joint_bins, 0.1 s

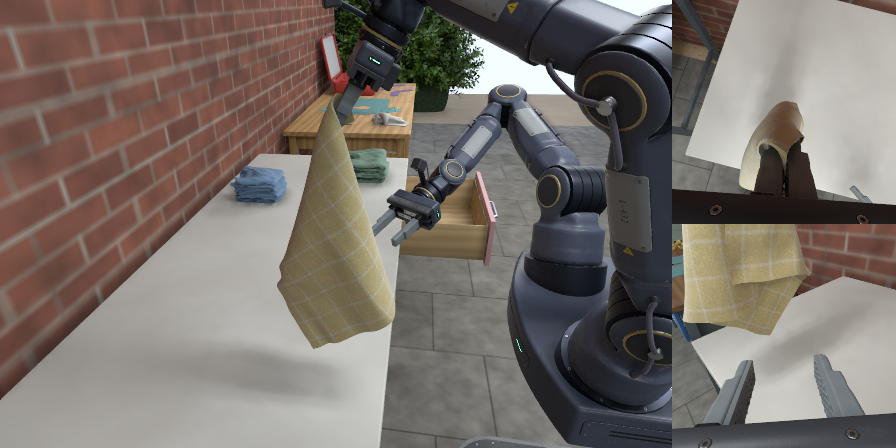R joints 66 52 70 133 -28 -6 -53, 442 -80 1014, 56 77 -31, 81 -59 0, 50. L joints -18 22 31 67 -50 90 50, 509 89 1293, 49 9 -87, 19 -98 0, 2. Torso joints 531. Base. Camera 378 729 1457, 18 -87 -46, -98 -19 -3

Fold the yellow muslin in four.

123 123 124 132 132 117 129 115 123 132 125 124 124 134 139 7 128 128 128 128
